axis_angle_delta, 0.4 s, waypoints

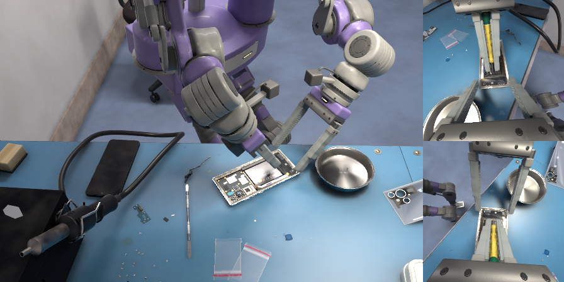R 418 -261 799, 11 49 -87, 98 -22 -1, 11. L 428 -220 792, -15 -65 -74, -97 23 0, 70. Camera 764 -653 1365, -58 42 -70, 64 77 -7

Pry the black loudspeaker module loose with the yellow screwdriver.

right position: 0.0 0.0 0.0; gripper: 0.0
left position: 0.0 0.0 0.0
